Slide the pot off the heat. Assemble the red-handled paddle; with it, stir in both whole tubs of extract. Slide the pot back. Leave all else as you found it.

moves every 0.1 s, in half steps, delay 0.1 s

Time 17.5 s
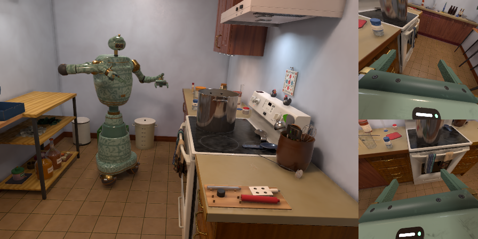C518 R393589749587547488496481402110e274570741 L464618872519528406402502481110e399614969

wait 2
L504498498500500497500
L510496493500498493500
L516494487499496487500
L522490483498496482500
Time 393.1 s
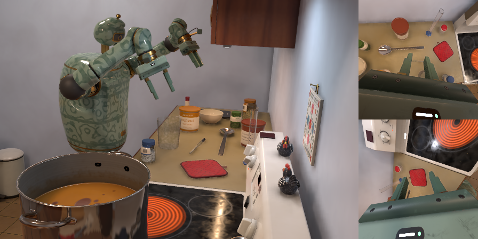C515 R489567582545589489413540470055e407561577 L527556706553580470451500413030e490536791

Re504506500
hold
R500496500
hold
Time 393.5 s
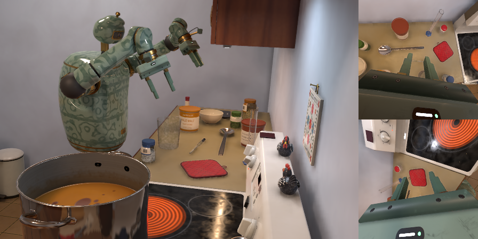C515 R489568582544589489413539470055e407561577 L527557706552580470451500413030e490536791

B500499500
L500498500 B498495500
B496490501
B495484502
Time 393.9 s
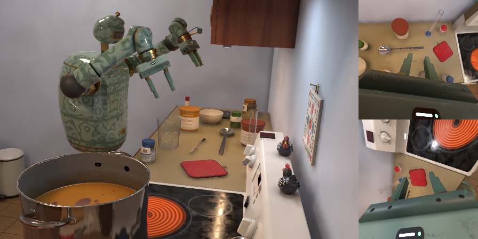C515 R489567581544589489413539470055e406561575 L526557705552580470451500413030e489536789

B493479502
B491474502
B490469503
B488465503
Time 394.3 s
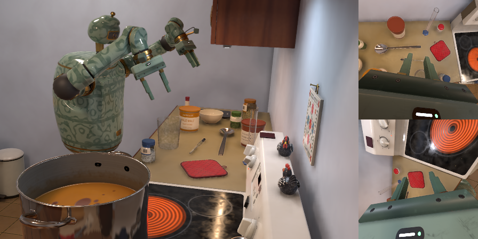C515 R483567571544589489413539469055e401561565 L519556695553580471451500413030e482536779

B487463503
B487460504
B486459504
B485457504
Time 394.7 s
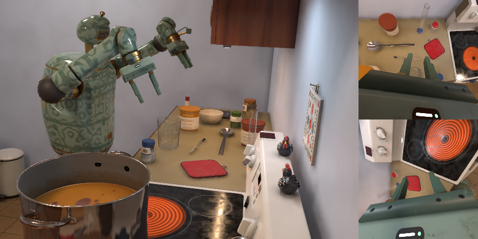C515 R475567558544589490414539469055e392561549 L511556682553580471452500412030e471536765

B485457504
B486457504
B486458504
B487459504
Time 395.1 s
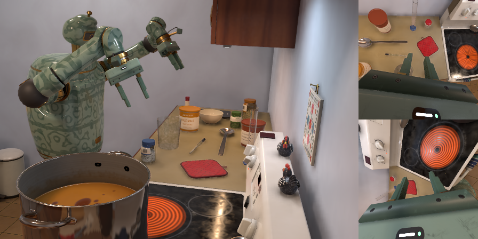C515 R466567542545589490414540468055e384561532 L500556667554580472453500412030e460536749

B487462503
B488467503
B490470503
B492475502
